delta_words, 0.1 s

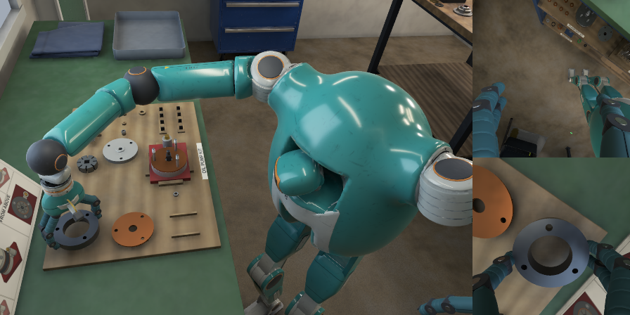R -331 764 519, 1 100 0, -69 0 -72, 96, tips 0 -58 146, 12 55 147, -12 55 147. L 393 556 196, -1 100 -1, -66 0 75, 126, tips 0 75 145, 12 -74 147, -12 -74 147. Base. Camera 822, 5 69 72, 100 -7 0

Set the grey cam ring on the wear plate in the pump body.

R up 26 close 15t500534498i500472499m500474499 L down 1 tipaway 0 B500500500
